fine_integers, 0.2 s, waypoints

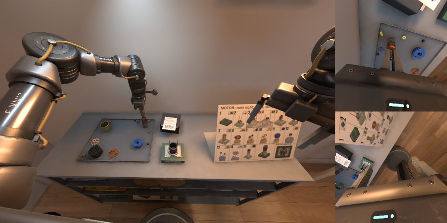R 359 -267 340, 0 0 -100, -64 -77 0, 110. L 605 211 129, -1 0 -100, -99 -12 1, 7. Base. Camera 133 9 589, 73 8 -67, 11 -99 0
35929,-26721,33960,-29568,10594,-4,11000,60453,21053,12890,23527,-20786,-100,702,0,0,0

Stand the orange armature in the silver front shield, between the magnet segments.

35928,-26713,33888,-29570,10593,-2,11000,60430,20994,16159,23541,-20795,-57,0,2,0,-1
